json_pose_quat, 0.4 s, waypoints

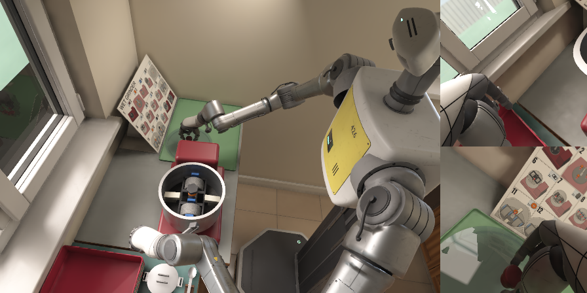R 611 -378 46, 0 0 -100, 100 -7 0, 22, tips 14 24 134, 16 77 135, 7 47 81, -11 44 72. L 631 222 202, 17 -6 -98, -93 33 -17, 60, tips 10 2 134, 16 -103 136, 7 -46 80, -11 -43 71. Base. Camera 433 550 1101, 2 -65 -76, -99 -12 8
{"right": {"position": [0.611, -0.378, 0.046], "rotation": [0.002, 0.732, 0.682, 0.000], "gripper": 0.022, "thumb": [0.014, 0.024, 0.134], "index": [0.016, 0.077, 0.135], "middle": [0.007, 0.047, 0.081], "ring": [-0.011, 0.044, 0.072]}, "left": {"position": [0.631, 0.222, 0.202], "rotation": [0.051, -0.573, 0.815, -0.071], "gripper": 0.060, "thumb": [0.010, 0.002, 0.134], "index": [0.016, -0.103, 0.136], "middle": [0.007, -0.046, 0.080], "ring": [-0.011, -0.043, 0.071]}, "base": [0.000, 0.000, 0.000]}

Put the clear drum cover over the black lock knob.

{"right": {"gripper": 0.000, "thumb": [0.016, 0.042, 0.131], "index": [0.019, 0.059, 0.132], "middle": [0.007, 0.047, 0.078], "ring": [-0.011, 0.044, 0.069]}, "left": {"rotation": [0.051, -0.573, 0.815, -0.072], "thumb": [0.010, 0.001, 0.134], "ring": [-0.011, -0.044, 0.071]}}
